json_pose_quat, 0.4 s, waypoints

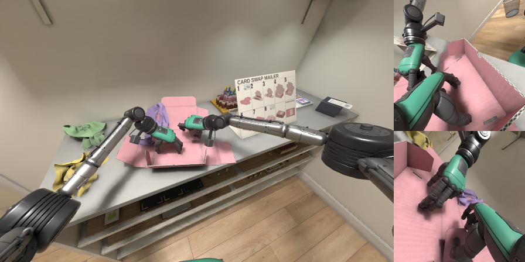R 637 -26 46, 38 17 -91, 37 87 32, 30, tips 16 16 107, 16 78 108, 6 43 74, -10 40 66, -21 39 60. L 554 74 18, 2 3 -100, 0 100 3, 74, tips 15 -3 124, 22 -94 125, 7 -89 125, -10 -40 66, -21 -39 59. Base. Head -6 33. Camera 146 -9 490, 75 -9 -66, -10 -99 1
{"right": {"position": [0.637, -0.026, 0.046], "rotation": [0.172, 0.220, 0.951, 0.129], "gripper": 0.030, "thumb": [0.016, 0.016, 0.107], "index": [0.016, 0.078, 0.108], "middle": [0.006, 0.043, 0.074], "ring": [-0.010, 0.040, 0.066], "little": [-0.021, 0.039, 0.060]}, "left": {"position": [0.554, 0.074, 0.018], "rotation": [0.010, 0.000, 1.000, 0.016], "gripper": 0.074, "thumb": [0.015, -0.003, 0.124], "index": [0.022, -0.094, 0.125], "middle": [0.007, -0.089, 0.125], "ring": [-0.010, -0.040, 0.066], "little": [-0.021, -0.039, 0.059]}, "base": [0.000, 0.000, 0.000], "head": [-0.102, 0.579]}

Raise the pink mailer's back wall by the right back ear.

{"right": {"position": [0.653, -0.011, 0.020], "rotation": [0.120, 0.227, 0.959, 0.119], "gripper": 0.029, "thumb": [0.016, 0.017, 0.107], "middle": [0.006, 0.044, 0.074], "ring": [-0.010, 0.041, 0.066]}, "left": {"position": [0.554, 0.076, 0.002], "rotation": [0.001, 0.000, 0.999, 0.037], "gripper": 0.078, "index": [0.024, -0.089, 0.125], "middle": [0.005, -0.102, 0.127], "little": [-0.021, -0.038, 0.059]}, "head": [-0.099, 0.579]}
